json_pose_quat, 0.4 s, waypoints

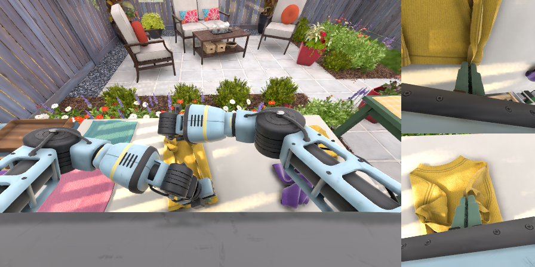R 565 72 853, 50 -14 -85, 10 -97 22, 3. L 284 -24 820, -1 -40 -91, 18 -90 40, 3. Base. Head 0 52. Camera 161 0 1363, 62 0 -78, 0 -100 0
{"right": {"position": [0.565, 0.072, 0.853], "rotation": [0.094, 0.960, 0.077, 0.253], "gripper": 0.003}, "left": {"position": [0.284, -0.024, 0.820], "rotation": [0.206, 0.974, 0.088, -0.021], "gripper": 0.003}, "base": [0.000, 0.000, 0.000], "head": [-0.001, 0.899]}

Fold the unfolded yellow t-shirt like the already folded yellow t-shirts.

{"right": {"position": [0.560, 0.100, 0.826], "rotation": [0.102, 0.959, 0.075, 0.254], "gripper": 0.004}, "left": {"position": [0.281, -0.007, 0.810], "rotation": [0.240, 0.966, 0.088, -0.024], "gripper": 0.004}, "head": [0.001, 0.898]}
